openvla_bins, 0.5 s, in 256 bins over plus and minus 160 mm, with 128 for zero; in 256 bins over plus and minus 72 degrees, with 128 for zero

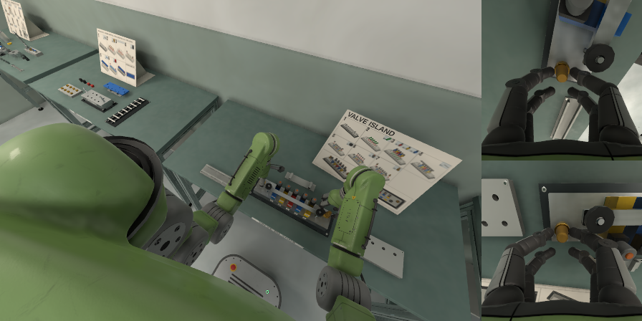R 370 205 735, 0 57 82, -87 -41 28, 22, tips 19 -19 147, 18 19 147, -18 19 146, -18 -19 147. L 86 87 818, 0 57 82, -30 78 -54, 22, tips 19 19 147, 18 -19 147, -18 -19 147, -18 18 147. Base. Camera 784, 0 -57 -82

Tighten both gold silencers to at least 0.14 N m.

128 128 128 128 129 128 3 128 134 128 128 124 128 128 124 128 128 134 128 128 128 129 128 128 129 4 128 122 127 128 134 126 128 135 127 128 121 127 128 128 128
